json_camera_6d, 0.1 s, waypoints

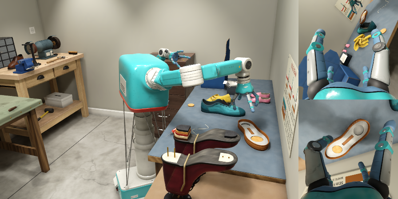R 486 32 1269, 19 93 31, 98 -19 -5, 91, tips 0 -54 123, 92 0 112, 0 50 123, -92 0 112. L 245 -291 1880, 59 40 -70, -80 36 -47, 126, tips 0 73 123, 73 0 123, 0 -73 123, -73 0 123. Base. Camera 668, -6 -93 -36
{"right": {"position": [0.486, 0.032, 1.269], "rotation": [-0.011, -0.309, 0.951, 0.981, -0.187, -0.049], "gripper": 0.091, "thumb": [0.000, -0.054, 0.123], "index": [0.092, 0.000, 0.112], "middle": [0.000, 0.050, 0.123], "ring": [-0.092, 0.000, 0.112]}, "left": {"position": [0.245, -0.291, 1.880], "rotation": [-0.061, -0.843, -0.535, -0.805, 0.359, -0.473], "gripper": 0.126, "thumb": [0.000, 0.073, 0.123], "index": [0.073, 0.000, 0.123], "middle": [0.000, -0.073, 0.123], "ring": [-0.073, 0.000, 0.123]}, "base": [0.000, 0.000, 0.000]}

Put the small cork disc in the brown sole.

{"right": {"position": [0.446, 0.002, 1.353], "rotation": [0.018, -0.297, 0.955, 0.889, -0.432, -0.151], "gripper": 0.066, "thumb": [0.000, -0.042, 0.123], "index": [0.096, 0.000, 0.109], "middle": [0.000, 0.038, 0.123], "ring": [-0.096, 0.000, 0.108]}, "left": {"position": [0.245, -0.291, 1.880], "rotation": [-0.061, -0.843, -0.535, -0.804, 0.359, -0.474], "gripper": 0.126, "thumb": [0.000, 0.073, 0.123], "index": [0.073, 0.000, 0.123], "middle": [0.000, -0.073, 0.123], "ring": [-0.073, 0.000, 0.123]}, "base": [-0.001, 0.000, 0.000]}
